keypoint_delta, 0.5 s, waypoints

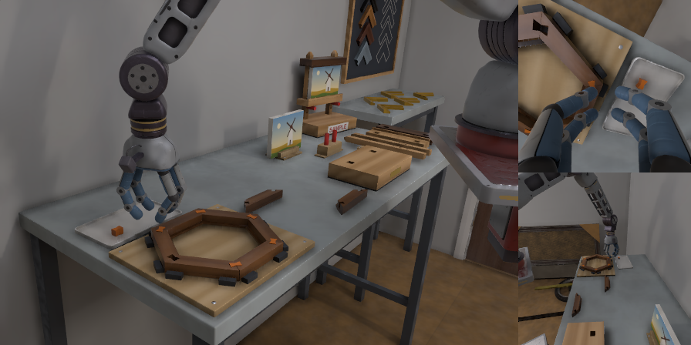R -175 368 776, 1 100 8, -97 0 23, 25, tips 18 -17 147, 18 23 146, -18 18 146, -18 -18 146. Base. Camera 1252, 2 35 94, 100 -5 0

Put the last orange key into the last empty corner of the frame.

R436513519498500486518500509t500500500i500495500m500500500r500500500 B500500500
